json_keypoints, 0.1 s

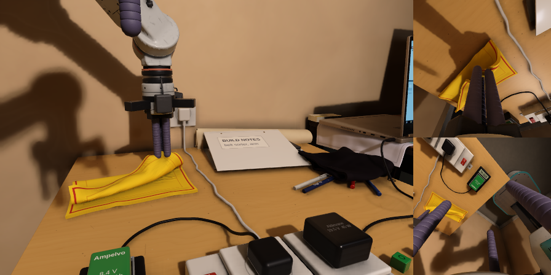R 504 98 282, 0 0 -100, 0 -100 0, 116. L 618 424 62, 2 -2 -100, 90 -43 2, 9. Camera 556 -94 242, 30 92 -27, 95 -31 2
{"right": {"points": [504.2, 98.0, 401.5, 503.9, 165.8, 281.4, 503.9, 29.8, 281.6]}, "left": {"points": [616.2, 425.8, 181.6, 631.3, 417.6, 62.0, 605.3, 430.0, 61.3]}}

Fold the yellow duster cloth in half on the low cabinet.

{"right": {"points": [504.6, 99.1, 400.9, 504.5, 167.0, 280.9, 504.5, 31.0, 281.0]}, "left": {"points": [624.5, 404.1, 193.9, 634.4, 404.5, 73.7, 611.4, 411.8, 74.3]}}
